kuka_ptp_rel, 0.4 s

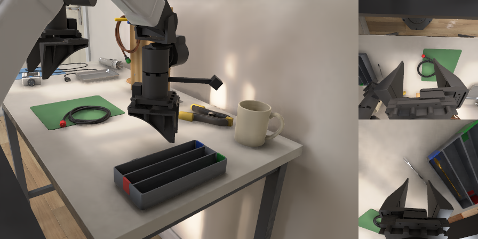R joints 20 40 82 58 91 -115, 494 -186 38, 0 -1 -100, -71 -70 0, 49. L joints 45 22 82 77 88 52, 272 32 163, -4 -1 -100, -12 99 -1, 75. Camera 110 -664 339, 59 70 -40, 78 -62 5

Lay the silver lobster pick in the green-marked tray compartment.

R: PTP_REL {A1 0.00, A2 2.07, A3 2.49, A4 -4.47, A5 -0.07, A6 -0.16}
R: GRIP(44.2)
